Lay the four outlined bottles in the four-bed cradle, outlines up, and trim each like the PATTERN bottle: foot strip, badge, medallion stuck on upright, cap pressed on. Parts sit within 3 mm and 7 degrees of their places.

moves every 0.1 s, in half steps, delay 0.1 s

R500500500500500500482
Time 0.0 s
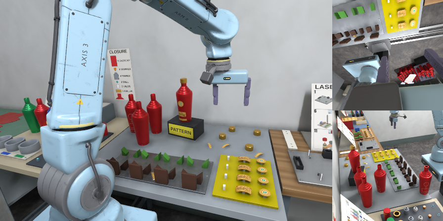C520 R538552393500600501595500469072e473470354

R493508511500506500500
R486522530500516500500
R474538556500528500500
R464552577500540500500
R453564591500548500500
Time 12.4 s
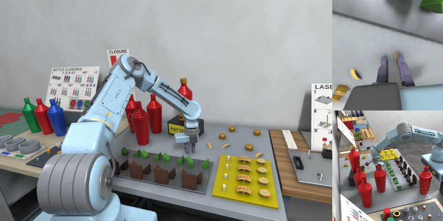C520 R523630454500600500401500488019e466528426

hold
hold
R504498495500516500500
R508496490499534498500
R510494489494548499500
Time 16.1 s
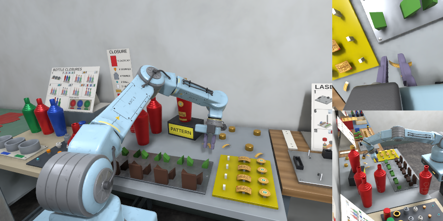C520 R544619439482593467412500548021e485539426

R557506459500486500500
R556504462500486500500
R549504469500488500500
R538504474500490500500
R521502484
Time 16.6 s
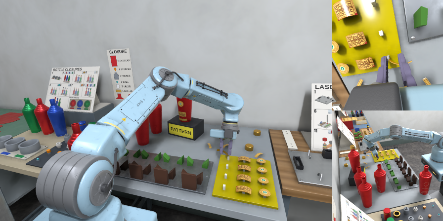C520 R560621428486593465407500536021e497540421

hold
R500500500
hold
hold
hold
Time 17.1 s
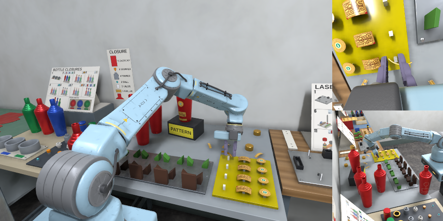C520 R562621427487593465406500534021e498540421

hold
hold
hold
hold
hold
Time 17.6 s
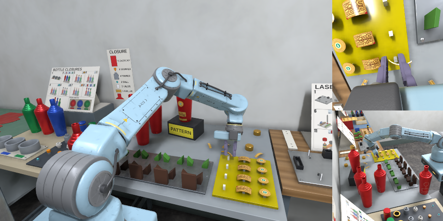C520 R562621427487593465406500534021e498541421

hold
hold
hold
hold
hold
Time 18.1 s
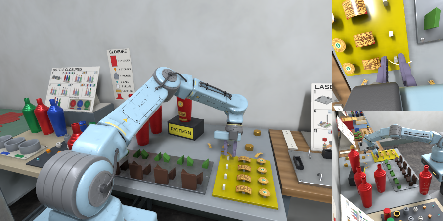C520 R562621427487593465406500534021e498541421

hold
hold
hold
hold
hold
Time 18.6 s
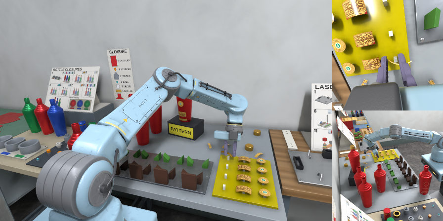C520 R562621427487593465406500534021e498541421

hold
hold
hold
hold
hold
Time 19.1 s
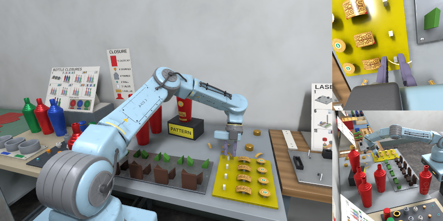C520 R562621427487593465406500534021e498541421

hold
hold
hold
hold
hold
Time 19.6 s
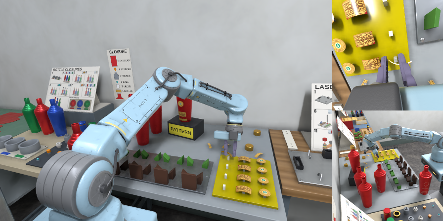C520 R562621427487593465406500534021e498541421

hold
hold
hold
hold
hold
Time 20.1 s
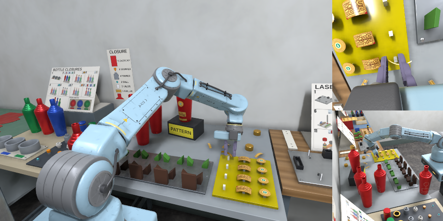C520 R562621427487593465406500534021e498541421

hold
R496488490500500500509
R493480478
R488482463
R486492452
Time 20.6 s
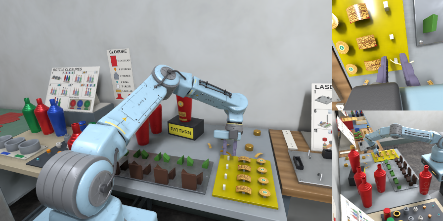C520 R561619425487593465406500534030e497538421

R486498445
R485500443
R485500443
R485500443
R484500441
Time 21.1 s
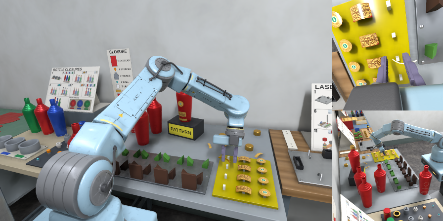C520 R557618408487593465406500534030e493529419

R485498443
R485498443
R485500443
R485500443
R485500443
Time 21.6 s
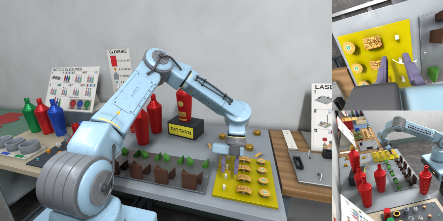C520 R553618392487593465406500535030e493523416

R485500443
R485502446
R489512457
R495524473
R497530488
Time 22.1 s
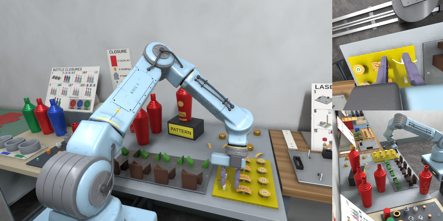C520 R549619379487593465406500535030e495520414

R497528495
R498518497
hold
R500500500
hold
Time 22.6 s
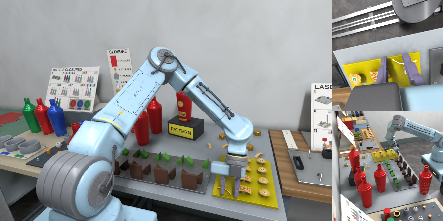C520 R549625377487593465406500535030e497524414

hold
hold
hold
hold
hold
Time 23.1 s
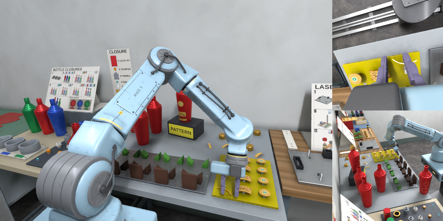C520 R549624377487593465406500535030e497524414

R502504503
R503508505
R503510501
R501508497
R498506494
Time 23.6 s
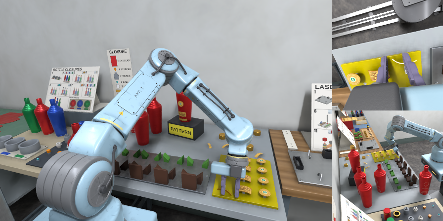C520 R549626378487593465406500535030e497525415

R496506493
R496504490
R496504490
R496506490
R496508490
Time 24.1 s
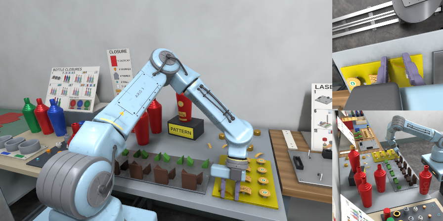C520 R548627376487593465406500535030e498525414

R497512492
R498514494
R497518495
R497520495
hold
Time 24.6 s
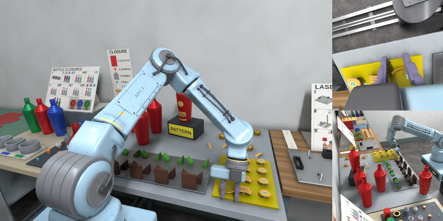C520 R548627375488593465406500535030e498525414

hold
hold
hold
hold
hold
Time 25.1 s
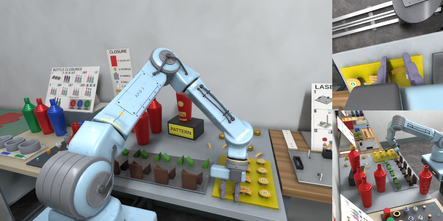C520 R548627375488593465406500535030e498525414

hold
hold
hold
hold
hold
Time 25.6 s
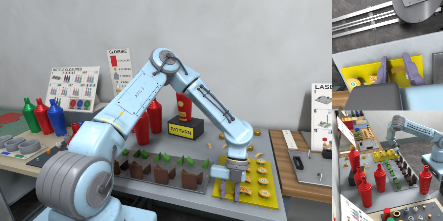C520 R548627375488593465406500535030e498525414

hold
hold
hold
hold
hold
